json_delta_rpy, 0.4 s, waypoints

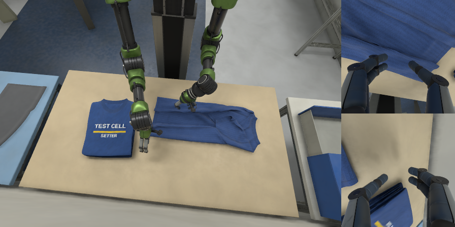R 613 -61 91, 54 0 -84, 84 -2 54, 44, tips 0 -31 146, 12 30 147, -12 30 147. L 355 121 91, 0 -10 -100, 35 -93 9, 44, tips 0 31 145, 12 -30 147, -12 -30 147. Base. Camera 770 87 942, -39 -4 -92, -13 99 1

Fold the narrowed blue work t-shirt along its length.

{"right": {"position": {"x": -37.8, "y": 3.2, "z": -10.2}, "rotation": {"roll": 9.9, "pitch": 12.9, "yaw": -22.7}, "thumb": {"thumb_x": 0.0, "thumb_y": -0.1, "thumb_z": 0.0}, "index": {"index_x": 0.0, "index_y": 0.1, "index_z": -0.1}, "middle": {"middle_x": 0.0, "middle_y": 0.1, "middle_z": -0.1}}, "left": {"position": {"x": -18.4, "y": -68.1, "z": -10.4}, "rotation": {"roll": 1.8, "pitch": 0.0, "yaw": -8.7}, "thumb": {"thumb_x": 0.0, "thumb_y": 0.1, "thumb_z": -0.1}, "index": {"index_x": 0.0, "index_y": -0.1, "index_z": -0.1}, "middle": {"middle_x": 0.0, "middle_y": -0.1, "middle_z": -0.1}}}
